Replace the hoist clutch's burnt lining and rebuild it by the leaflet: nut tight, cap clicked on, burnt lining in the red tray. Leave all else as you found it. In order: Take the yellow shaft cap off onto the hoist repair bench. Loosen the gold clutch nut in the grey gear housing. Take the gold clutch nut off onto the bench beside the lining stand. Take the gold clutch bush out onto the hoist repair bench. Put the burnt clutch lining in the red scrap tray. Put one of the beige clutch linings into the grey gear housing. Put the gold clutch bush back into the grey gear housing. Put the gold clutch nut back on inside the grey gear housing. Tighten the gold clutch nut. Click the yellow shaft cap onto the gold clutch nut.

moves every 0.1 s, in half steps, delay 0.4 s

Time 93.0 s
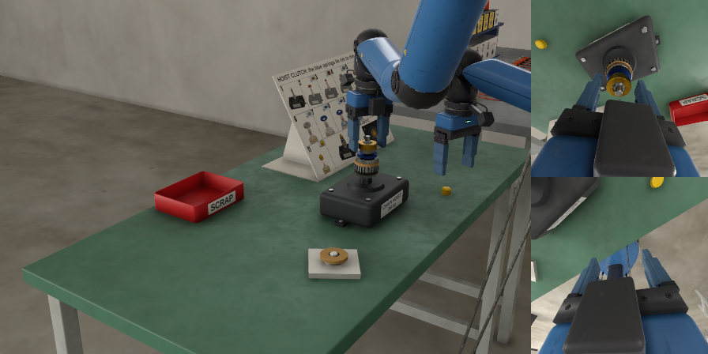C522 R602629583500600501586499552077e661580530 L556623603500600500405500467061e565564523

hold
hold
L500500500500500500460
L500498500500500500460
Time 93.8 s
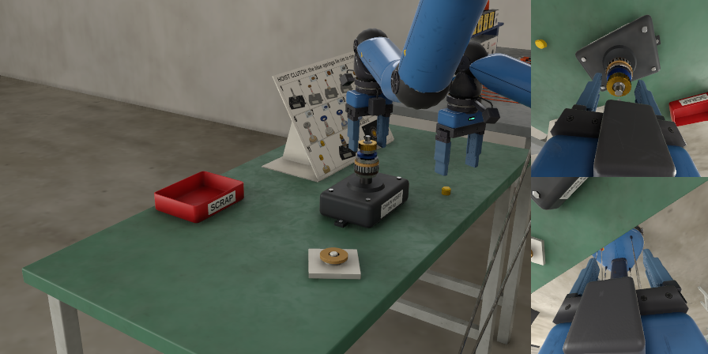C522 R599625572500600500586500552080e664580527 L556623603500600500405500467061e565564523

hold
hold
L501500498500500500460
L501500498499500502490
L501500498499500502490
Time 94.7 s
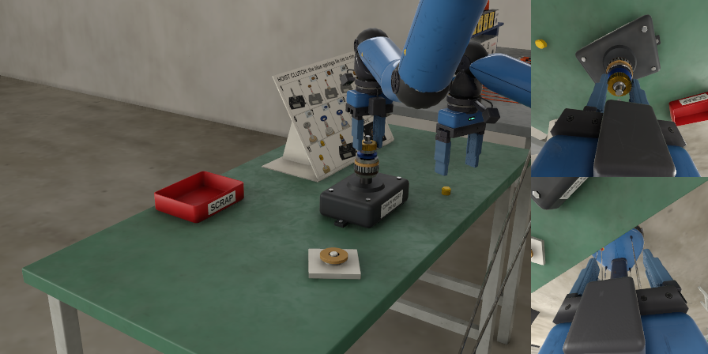C522 R599625572500600500586501552080e664580527 L556623603500600500405500468041e565564523

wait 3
R501500498
hold
hold
L501500498500454500500
L501500498500408500500
L501500498500390500500
L501500498500390500500
L501500498500392500500
L501500498500390500500
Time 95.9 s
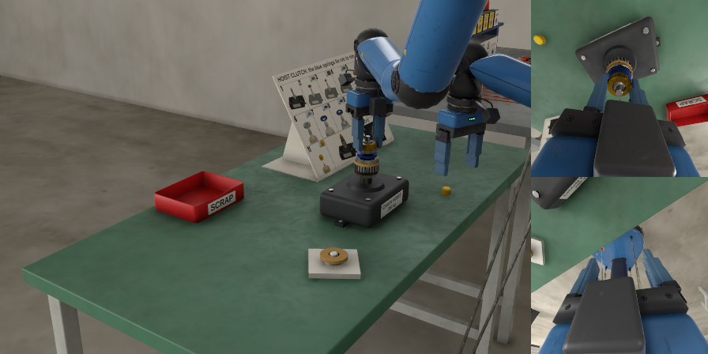C522 R599625572500600500586501552080e665580527 L556623603500600500416500446041e565564523

L500500500500392500500
L500500500500392500500
L500500500500392500500
L500500500500392500500
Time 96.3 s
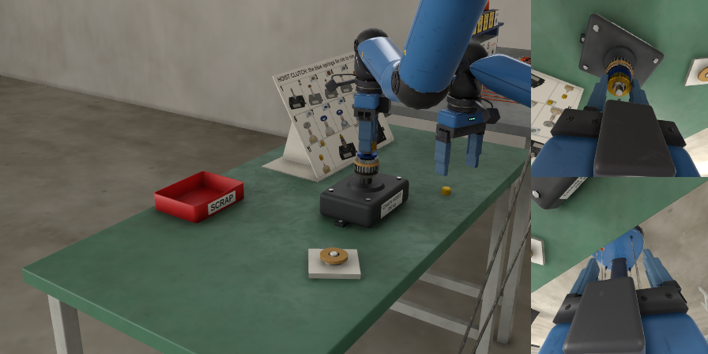C522 R599625572500600500586501552080e665580527 L556623603500600500495500400041e565564523

L500500500500392500500
L500500500500392500500
L500500500500392500500
L500500500500392500500
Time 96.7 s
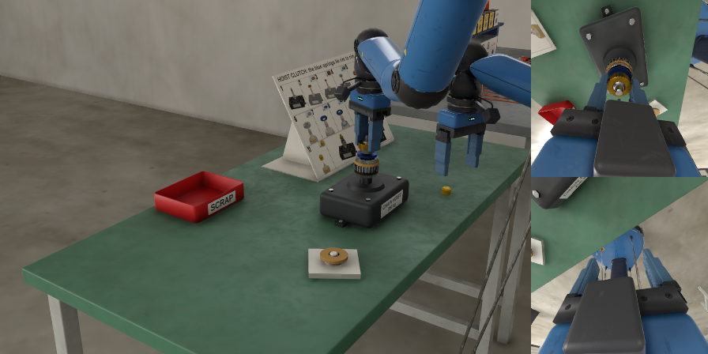C522 R599625572500600500586501552080e665580527 L556622603500600500562500422041e565564523

L500500500500392500500
L500500500500392500500
L500500500500392500500
L500500500500392500500
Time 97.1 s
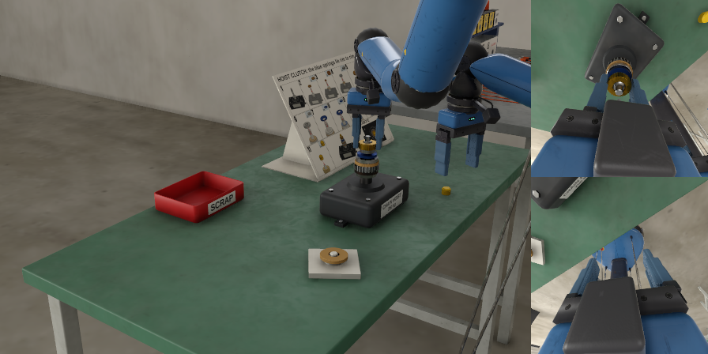C522 R599625572500600500586501552080e665580527 L556622603500600500600500494041e565564524

L500500500500392500500
L500500500500392500500
L500500500500392500500
L500500500500392500500
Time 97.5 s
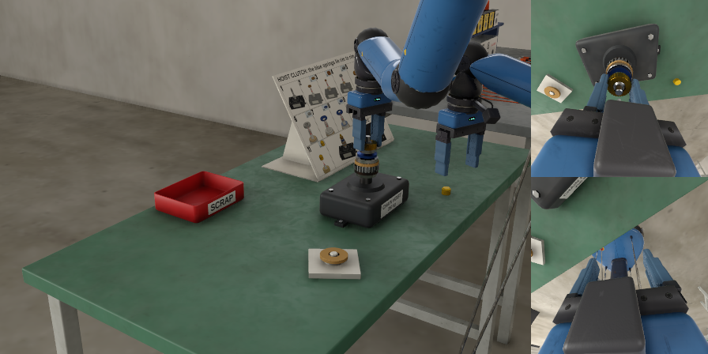C522 R599625572500600500586501552080e665580527 L556622603500600500571500570041e565564523

L500500500500392500500
L500500500500392500500
L500500500500392500500
L500500500500392500500
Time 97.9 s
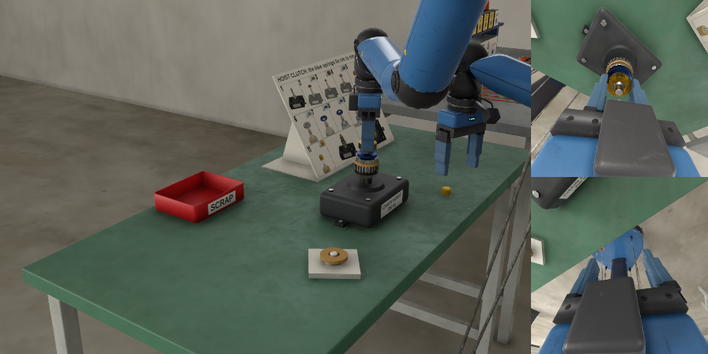C522 R599625572500600500586501552080e665580527 L556622603500600500496500600041e565564523

L500500500500392500500
L500500500500400500510
L500500500500438500507
hold
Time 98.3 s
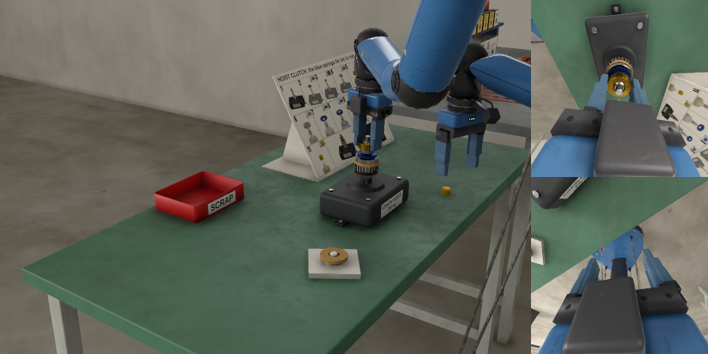C522 R599625572500600500586501552080e665580527 L556622603500600500423500564041e565564523

hold
L501498498500508500500
L501498498500546500500
L500500500500588500500
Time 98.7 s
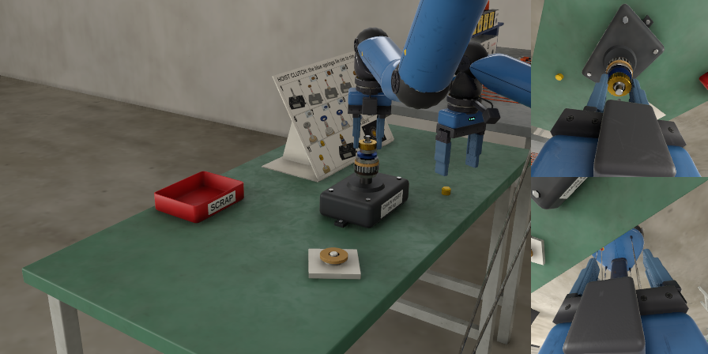C522 R599625572500600500586501552080e665580527 L556622603500600500401500511045e565564523

L500500500500604500500
L500498500500606500500
L500500500500608500500
L500500500500608500500
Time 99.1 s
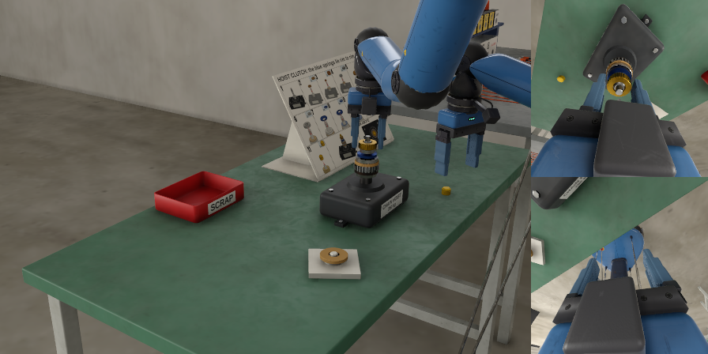C522 R599625572500600500586501552080e665580527 L556622603500600500406500535048e565564523

L500500500500608500500
L500498500500608500500
L500498500500608500500
L500500500500608500500
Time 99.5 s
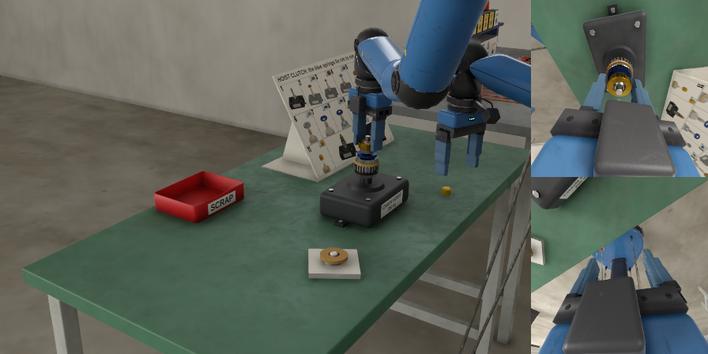C522 R599625572500600500586501552080e665580527 L556622603500600500463500593048e565564523

L500500500498608499500
L501500498498608499500
L500500500500608500500
L500500500500608500500
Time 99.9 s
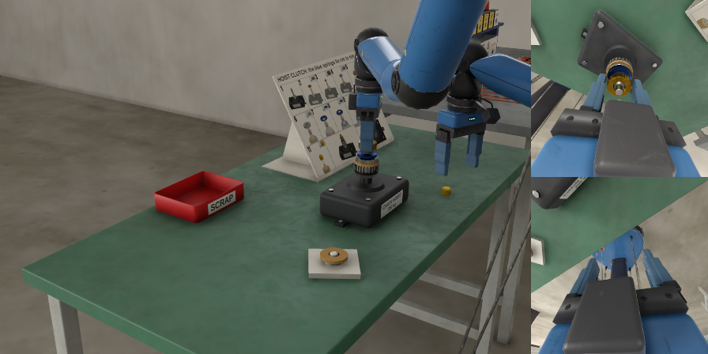C522 R599625572500600500586501552080e665580527 L556622603500600500544500590048e565564523

L500498500500608500500
L501498498500608500500
L501500498500608500500
L500500500500608500500
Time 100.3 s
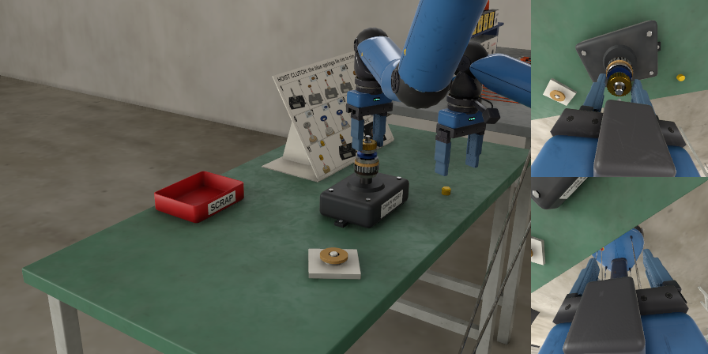C522 R599625572500600500586501552080e665580527 L556622603500600500596500528048e565564524

L500500500500606500500
L500500500500606500500
L500500500500608500500
L500498500500608500500
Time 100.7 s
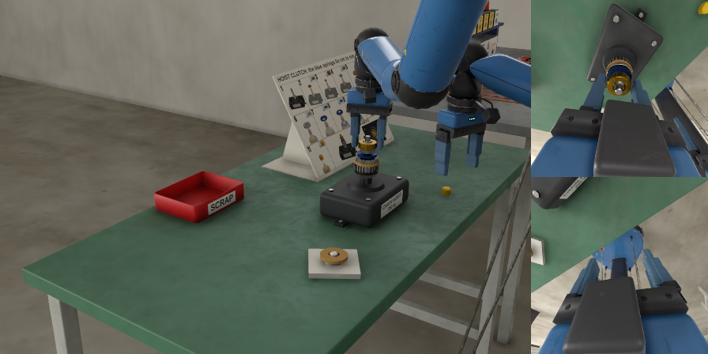C522 R599625572500600500586501552080e665580527 L556622603500600500579500438048e565564523

L500498500500608500500
L500500500500608500500
L500500500500608500500
L500498500500608500500
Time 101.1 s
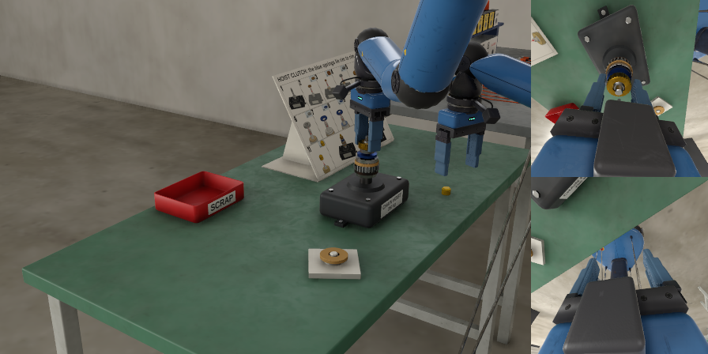C522 R599625572500600500586501552080e665580527 L556622603500600500508500400048e565564523

L500498500500608500500
L500500500500600500500
L501500498500560500500
L501500498500520500500
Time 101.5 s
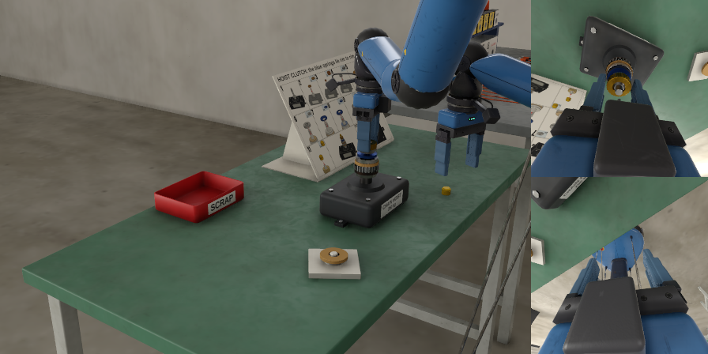C522 R599625572500600500586501552080e665580527 L556622603500600500439500421048e565564524

L500500500
L500500500500500500460
L500498500500498500460
L500498500500498500460
